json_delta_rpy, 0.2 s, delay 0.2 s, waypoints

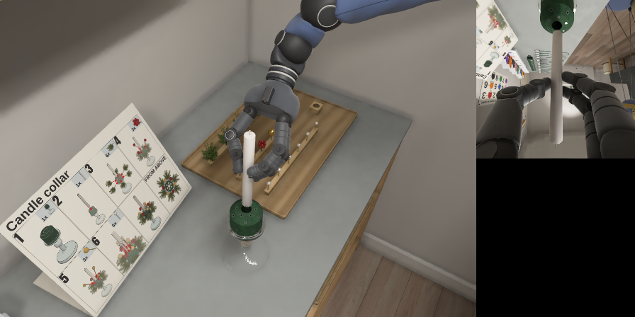R 710 -323 322, -4 83 -55, -100 -3 3, 12, tips 0 -17 176, 15 19 178, -15 16 177. Base. Camera 483 142 898, 32 -60 -73, -88 -47 0

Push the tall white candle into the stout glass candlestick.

{"arm": {"position": {"x": 0.0, "y": 0.0, "z": -6.0}, "rotation": {"roll": -0.3, "pitch": 0.5, "yaw": -0.3}, "grip": 0.00, "thumb": {"thumb_x": 0.0, "thumb_y": 23.0, "thumb_z": -11.0}, "index": {"index_x": 0.0, "index_y": -22.0, "index_z": -10.0}, "middle": {"middle_x": 0.0, "middle_y": -18.0, "middle_z": -8.0}}, "base": {"forward": -0.4, "left": 0.2, "turn_left": 0.0}}
